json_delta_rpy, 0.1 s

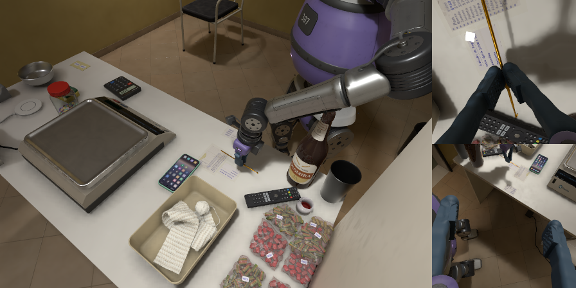R 355 -74 1249, 15 73 -66, 92 -35 -18, 100. L 481 407 820, 8 -8 -99, -74 -67 0, 1. Camera 662 895 1483, -13 -64 -75, -99 17 3

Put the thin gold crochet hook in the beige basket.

{"left": {"position": {"x": 0.2, "y": 0.0, "z": 11.0}, "grip": 0.00}}
